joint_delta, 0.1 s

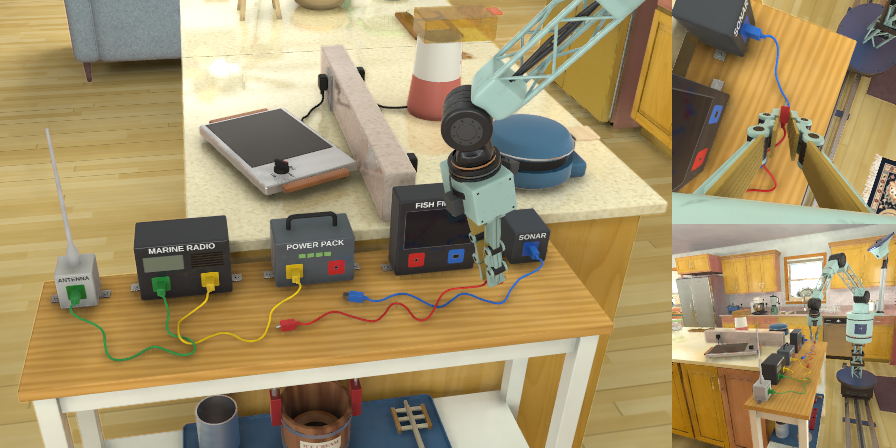R joints 29 54 87 -12 51 148, 715 -441 80, -26 -4 -97, -20 98 1, 14. Torso joints 236. Base. Camera 1235 668 916, -16 -83 -53, -98 19 1

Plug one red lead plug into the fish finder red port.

R484503491445470353486 B500500500
